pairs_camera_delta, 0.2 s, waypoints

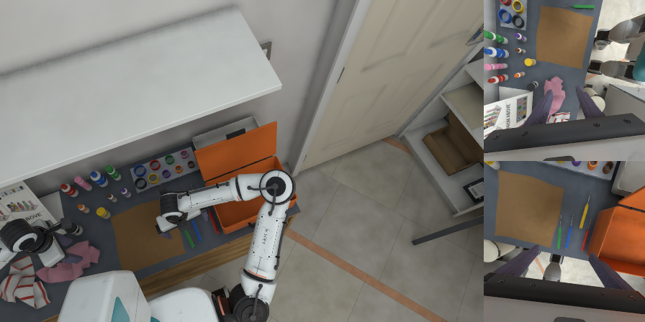R -192 229 1113, 1 40 91, 89 -42 17, 128. L -532 282 997, 1 41 91, 64 70 -32, 59. Base. Camera 1281, -1 -40 -91

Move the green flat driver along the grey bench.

R: position x=-10 y=+10 z=+17 rotation rx=+0.0 ry=-0.9 rz=-0.7 | L: position x=-19 y=+11 z=+14 rotation rx=+0.0 ry=+3.2 rz=+7.3 grip=-6 | base forward=+0 left=+0 turn_left=+0.0
